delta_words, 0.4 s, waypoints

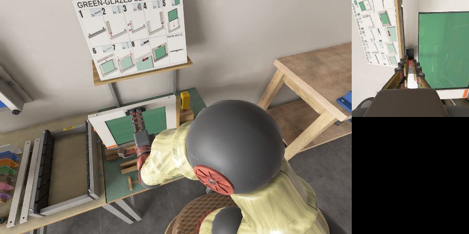R -166 570 463, -32 3 95, 2 100 -3, 11. Base. Head -19 52. Camera 874, 0 78 62, 100 0 0

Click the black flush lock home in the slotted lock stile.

R left 4 away 12 tipaway 0 close 11 B500501500 E502500
